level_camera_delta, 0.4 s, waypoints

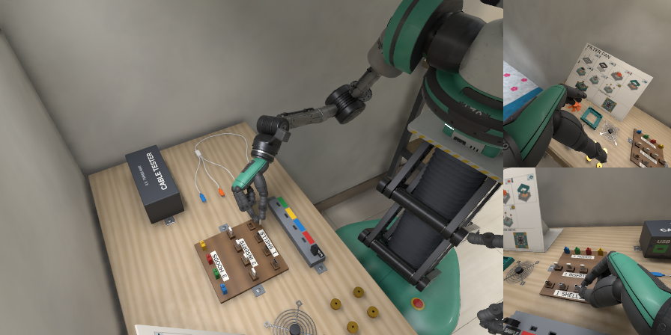R -2 678 482, 27 72 -64, -92 0 -38, 0, tips 15 38 125, 16 53 126, 6 44 67, -10 41 60, -21 40 54. L 306 454 218, -77 60 24, 26 -4 96, 96, tips 15 12 123, 21 -106 124, 4 -106 125, -13 -107 122, -28 -104 102. Base. Camera 737, -2 73 69, 100 2 0

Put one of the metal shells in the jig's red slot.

R587498467500500500501t501507498i501493498m500500499r500500500l500500500 L500500500 B500500500
